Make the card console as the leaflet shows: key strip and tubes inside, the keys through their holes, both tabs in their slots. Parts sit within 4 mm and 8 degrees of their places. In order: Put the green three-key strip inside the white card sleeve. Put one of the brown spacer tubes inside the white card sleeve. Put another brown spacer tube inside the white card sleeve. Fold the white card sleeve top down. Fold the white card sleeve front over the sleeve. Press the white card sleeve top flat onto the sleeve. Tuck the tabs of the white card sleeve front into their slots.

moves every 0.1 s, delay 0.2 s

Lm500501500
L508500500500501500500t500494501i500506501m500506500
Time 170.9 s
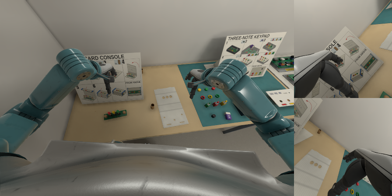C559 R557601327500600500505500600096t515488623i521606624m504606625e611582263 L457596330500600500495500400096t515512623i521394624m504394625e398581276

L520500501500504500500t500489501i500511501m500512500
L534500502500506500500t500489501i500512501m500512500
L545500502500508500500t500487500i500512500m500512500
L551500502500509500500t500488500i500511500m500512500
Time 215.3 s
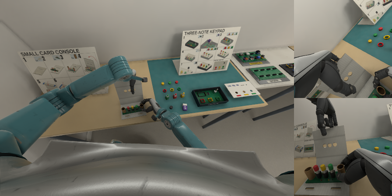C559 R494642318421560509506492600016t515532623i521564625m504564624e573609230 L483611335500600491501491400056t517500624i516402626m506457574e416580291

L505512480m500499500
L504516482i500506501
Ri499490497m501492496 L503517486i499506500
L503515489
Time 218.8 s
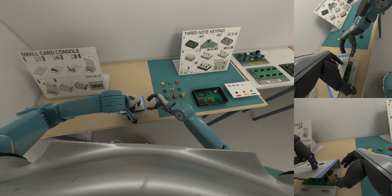C559 R505635321422562496500506600047t515516624i521578625m504578625e585606237 L485622302492599485456483412056t515501625i515405625m506456575e406585279

R498493519484493498500 L496502501499514500500
R496493519483494498500t500496500i500504500m500504500 L497502501499513500500e490489503
R488494515486495498500 L497502501500511500500
R477497507491496499500 L498502500500509500500i501502500
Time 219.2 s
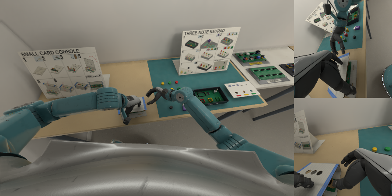C559 R504632327425561474491530595057t515511624i521583625m504583625e585602255 L483622302490599487439483423056t515501625i515405625m506456575e401581279

R471499501495498499500 L499502500500506500500i500502500
R474500497
R483501497e493499504 L499501500
R493501498
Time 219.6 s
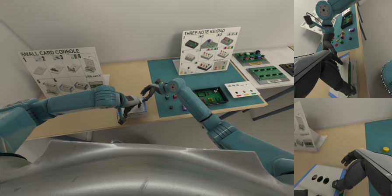C559 R495630329428558463488542590062t515508624i521585625m504586625e577600266 L482623302488599489430484430055t515501625i515406625m506456575e399578280

hold
hold
hold
R503503498500503500500
R505506497500505500500
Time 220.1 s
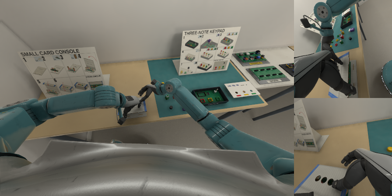C559 R492631329428558463488542590062t515508624i521585625m504586625e575599267 L482623302488599489430484430055t515501625i515406625m506456575e399578280

R504505495503504500500
R502502496505502500500 L500500499499501501500
R501501497504500500500 L501495497499504501500
L501490495500508502500
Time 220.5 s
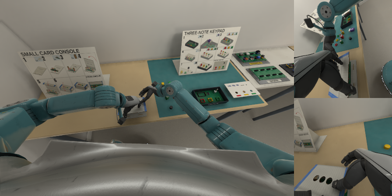C559 R493632328426559468492540591062t515508624i521585625m504586625e577601264 L482623302488599489430484430055t515501625i515406625m506456575e399578280

Rt500499500 L502487492501513503500
L503487489502516503500i500499500
Rt499499500 L505489487504517504500
L505493488505517504500
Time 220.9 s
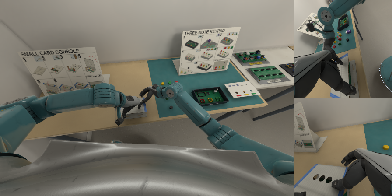C559 R494632327426560470492537592062t516508624i521585625m504586625e577601262 L482620300484598490424482438055t515501625i515407625m506456575e399576282

Rt498500500 L506498490505517504500
L505503492506517505500
L504509493507517505500
Rt498500500 L504514494509516504500
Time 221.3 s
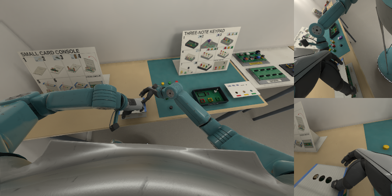C559 R494632327426560470492537592063t516507624i521585625m504586625e577601262 L484617296478597501412480457055t515501625i515406625m506456575e401575285

Rt497500500 L503517496511514504500
L502519498512512503500
L502521500513511503500
Rt497501500 L501523502515510503500
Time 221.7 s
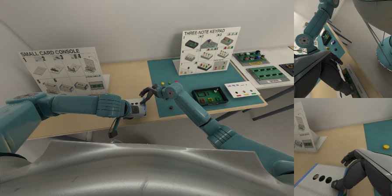C559 R494632327426560470492537592063t516507624i521585625m504586625e577601262 L486622294473594520405478476055t515501625i515406625m506456575e404577285

L501525502516508502500
L500527502517506502500
L499529502518504503500e502514487
L499528503518504503500
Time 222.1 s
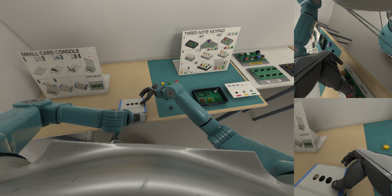C559 R494632327426560470492538592063t516507625i521585625m504586625e577601262 L486631296474587542404478485055t515501625i515406625m506456575e404581281

L499524504515504502500
L499519505511503501500
R500500500502500501500 L499511507507501500500
R500500499503500501500t497501499 L499504508
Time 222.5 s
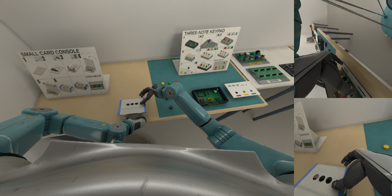C559 R494632327426560470492538592063t515507625i521585625m504586625e577601262 L486642298474573563404478485055t515501625i515406625m506456575e405587276

R500500499504500500500 L498501509
R500500500504500500500 L498501510
R500500500505500500500 L498501509
R500501499505500501500t498498500 L498501508
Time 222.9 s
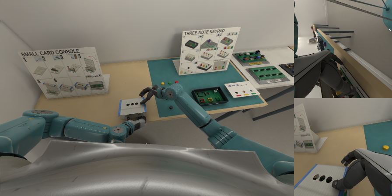C559 R494632327425560472492534594061t515509624i521585625m504586625e578602261 L486644300475569568403480486056t515501625i515405625m506456575e405588275

R500501500 L497501507
R500501501502500500500 Li501501501
Rt499498500 L498501504
Li501502501
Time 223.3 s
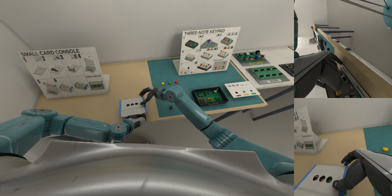C559 R493632327425561475492529595062t514509624i521585625m504586625e578603259 L486644303476569568403480486056t515501625i515405625m506456575e404587276

Rt499498501
Rt500498501 Li501502500
hold
R499500500501499500500
R499501499502497500500t500501500i500498500m500499500 Li501502500
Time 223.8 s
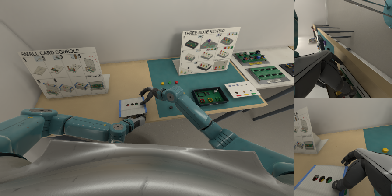C559 R494632327425562476492528596064t514507625i521585625m504586625e578603259 L486644303476569568403480486056t515501625i515405626m506456575e404587276

R499501498503496501500t501506500i500496500m500498500 L499500499498499501500
Rt501509500i499493500m500497500 L502497491496500501500
L505491484492501500500
Rt499505499i500496500m500496500 L506483480487501499500
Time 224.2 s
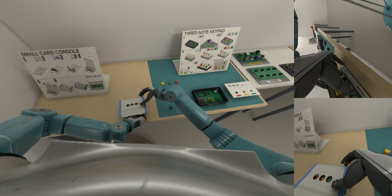C559 R493632327426562475488525596060t516509625i521583625m504586625e579602259 L486644302475570567403479486055t515501625i515406625m506456575e404587276

Ri500497500m500495500 L504478483484499499500i500499500
R500501499501500500500m500495500 L503477487482497499500i499499500
R500501499503500500500m500495500 L503478493482495498500e503488516
R500501498506500500500 L503477497483493498500
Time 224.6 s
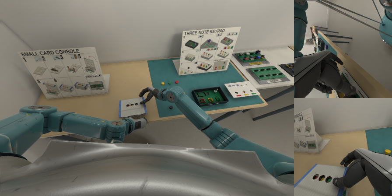C559 R493632327426562475488525596049t517515624i521577625m504582625e579602259 L488637294476582553403478490055t515501625i516406625m506456575e405585278

R500501498507500501500t499500500 L502477501484491498500
R500502497508500501500 L502478502485489498500
R500503497508500501500m500498500 L502483504488487498500
R500503497508500501500 L501491507493484498500
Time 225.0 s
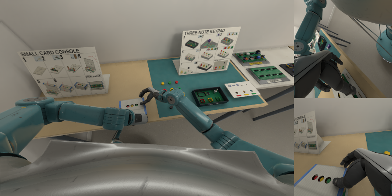C559 R493633326425563480488517598048t517515624i521577625m504579625e580603257 L488628293475592529404478484055t515501625i515406625m506456575e406580284

R500503498506500501500 L501498510498484499500
R500502498505500500500 L500502512500487500500
R500502499504500500500 L500502509500492500500
L500501505
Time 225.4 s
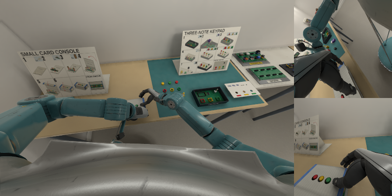C559 R493633325424564486488507599048t517514624i521576625m504579625e581604253 L489625295472595515408479466055t515501625i515406625m506456575e408580285

R500502500
hold
Rt498500500
L499501500
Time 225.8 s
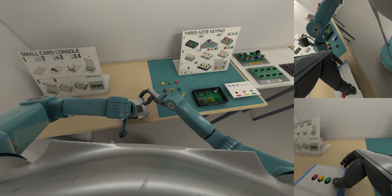C559 R493634325424564488487504599048t517514624i521576625m504578625e581604252 L489625297472595514410479462055t515501625i515406625m506456575e409581285

R500501501 L498505497500501500500
L497511495501502500500
R500502501501500500500 L498516497501502500500
R500502501502500500500 L499519500
